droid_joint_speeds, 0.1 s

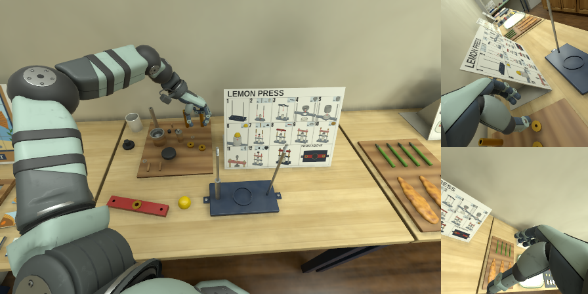R joints 160 -8 -41 53 -77 -51 54, 520 -213 1375, 0 0 -100, 100 0 0, 81, tips 13 -10 103, 18 89 104, 3 90 105, -11 90 102. L joints 129 50 39 76 42 -49 -92, 534 325 1033, -21 -10 -97, -67 74 7, 33, tips 13 -16 104, 20 -62 106, 5 -62 105, -8 -34 55. Torso joints 749. Base. Head 26 49. Camera 124 36 1479, 58 29 -76, 44 -90 0

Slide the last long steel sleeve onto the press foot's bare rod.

[0.00, 0.00, 0.00, 0.00, 0.00, 0.00, 0.00, 0.00, 0.000, 0.000, 0.000, 0.000, 0.000, 0.000, 0.000, 0.000, 0.000, 0.000, 0.000, 0.000, -0.02, 0.10, -0.14, -0.39, -0.05, 0.20, 0.14, 0.58, 0.000, 0.000, 0.000, 0.000, 0.000, 0.000, 0.000, 0.000, 0.000, 0.000, 0.000, 0.000, 0.000, 0.000, 0.000, 0.00, 0.00, 0.00]
